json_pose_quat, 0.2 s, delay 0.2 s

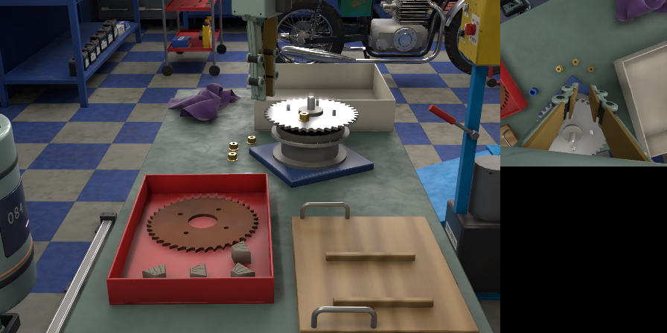R 609 287 148, 1 -1 -100, 49 87 0, 27. Camera 635 -1069 561, -4 91 -41, 100 4 -1
{"arm": {"position": [0.609, 0.287, 0.148], "rotation": [0.004, 0.253, 0.967, -0.002], "gripper": 0.027}}

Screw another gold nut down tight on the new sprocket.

{"arm": {"position": [0.590, 0.314, 0.097], "rotation": [-0.001, -0.110, 0.994, -0.001]}}
